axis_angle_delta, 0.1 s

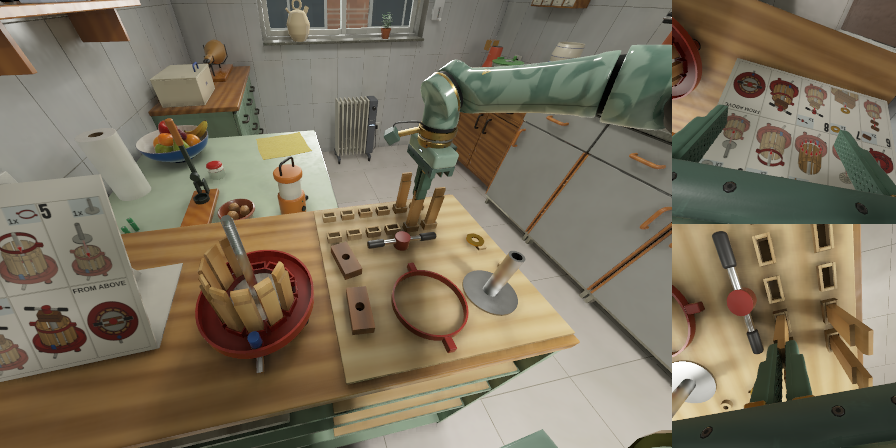R 561 -329 986, 0 -1 -100, 100 -8 0, 6. L 382 356 1142, 17 0 -99, 0 100 0, 110. Base. Head -16 43. Camera 170 -22 1318, 70 -20 -69, -27 -96 0

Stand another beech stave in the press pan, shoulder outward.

right position: 0.0 0.0 1.7; rotation: 0.00 0.06 -1.00 0.5; gripper: 0.0
left position: 0.0 0.0 0.0
base: 0.0 0.0 0.0
